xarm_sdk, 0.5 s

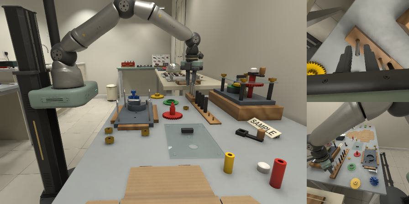R 690 0 883, 0 0 -100, 71 -71 0, 22. Base. Camera 441 -856 1029, 5 96 -28, 100 -5 -1
arm.set_servo_cartesian([690.4, -0.2, 882.9, -179.9, -0.2, 45.1])
arm.set_gripper_position(167)
base.move(0.0, 0.0, 0.0)

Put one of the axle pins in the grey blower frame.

arm.set_servo_cartesian([689.9, -0.4, 864.1, -180.0, -0.2, 45.1])
